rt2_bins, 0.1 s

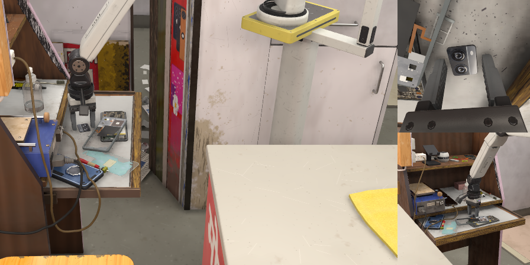R 517 -347 13, 0 0 -100, 88 -47 0, 40. Camera 1336 716 798, -67 -53 -52, -65 76 5

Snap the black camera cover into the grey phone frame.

0 128 128 128 128 128 128 124
